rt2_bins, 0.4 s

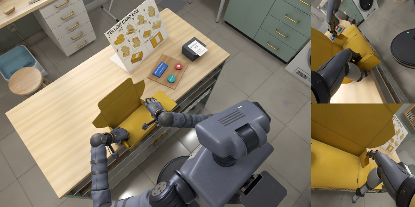R 454 -20 927, 11 -2 -99, 97 -22 11, 96, tips 15 -29 112, 21 123 113, 4 125 114, -13 124 110, -29 120 90. L 448 194 885, 0 4 -100, -2 100 4, 20, tips 15 -31 124, 21 -66 125, 4 -65 125, -12 -66 121, -28 -63 109. Base. Camera 78 260 2025, 34 -28 -90, -66 -75 -1

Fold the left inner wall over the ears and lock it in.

0 128 135 125 129 128 103 0 128 130 129 128 125 130 128 127 128 128 124 132 129 124 132 128 128 128 128 128 128 206 128 128 128 129 127 128 128 128 128 128 128 128 128 128 128 128 128 128
